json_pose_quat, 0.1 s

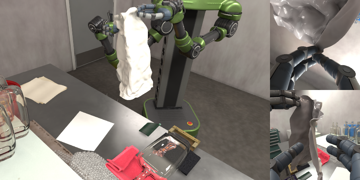R 420 -535 1122, 98 14 14, 14 -99 0, 42, tips 0 -30 145, 12 29 147, -12 29 146. L 566 -451 1238, 42 -91 0, 89 42 -18, 0, tips 0 4 146, 12 -4 147, -12 -2 147. Camera 1350 -570 1403, -83 13 -55, 11 99 7
{"right": {"position": [0.420, -0.535, 1.122], "rotation": [0.054, -0.656, -0.046, -0.752], "gripper": 0.042, "thumb": [0.000, -0.030, 0.145], "index": [0.012, 0.029, 0.147], "middle": [-0.012, 0.029, 0.146]}, "left": {"position": [0.566, -0.451, 1.238], "rotation": [0.559, 0.325, 0.629, -0.431], "gripper": 0.000, "thumb": [0.000, 0.004, 0.146], "index": [0.012, -0.004, 0.147], "middle": [-0.012, -0.002, 0.147]}}

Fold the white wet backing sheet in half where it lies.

{"right": {"position": [0.426, -0.531, 1.120], "rotation": [0.059, -0.652, -0.051, -0.754]}, "left": {"thumb": [0.000, -0.020, 0.131], "index": [0.012, 0.015, 0.137], "middle": [-0.012, 0.017, 0.137]}}
